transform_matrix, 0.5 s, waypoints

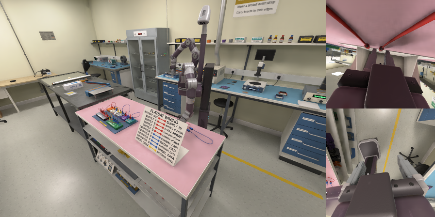R 308 -272 312, 0 0 -100, 0 -100 0, 94. L 72 555 27, 48 66 -57, -82 58 -2, 25. Base. Camera -201 1464 773, 32 -82 -47, -94 -35 -3
right matrix: 1.000 0.000 0.000 0.308 0.000 -1.000 -0.001 -0.272 0.000 0.001 -1.000 0.312; gripper: 0.094
left matrix: -0.322 -0.815 0.481 0.072 -0.476 0.579 0.662 0.555 -0.818 -0.016 -0.575 0.027; gripper: 0.025
base: 0.000 0.000 0.000

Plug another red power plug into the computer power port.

right matrix: 1.000 0.000 -0.001 0.308 0.000 -1.000 -0.001 -0.274 -0.001 0.001 -1.000 0.312
left matrix: -0.324 -0.816 0.479 0.073 -0.476 0.578 0.662 0.554 -0.818 -0.014 -0.576 0.015
